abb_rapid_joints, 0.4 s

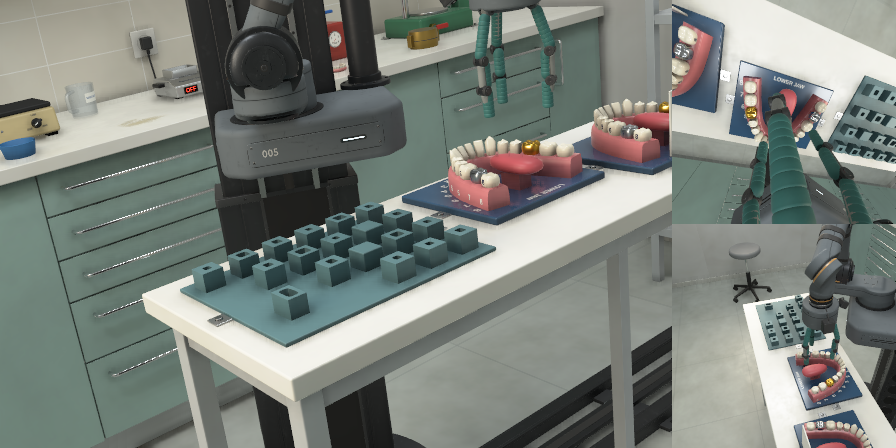R joints 5 -91 19 99 -21 74 -23, 242 335 109, 1 0 -100, 100 -1 1, 85. Torso joints 754. Base. Camera 1458 -62 390, -94 9 -32, 14 98 -14
MoveAbsJ [4.7,-90.8,18.8,98.6,-21.0,73.7,-23.4], vmax, fine, tool0;
g_MoveTo 84.7;
Set_torso [754.3];
Set_base [0.0,0.0,0.0];

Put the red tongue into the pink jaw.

MoveAbsJ [2.7,-92.2,12.9,98.6,-23.6,81.7,-22.9], vmax, fine, tool0;
g_MoveTo 89.6;
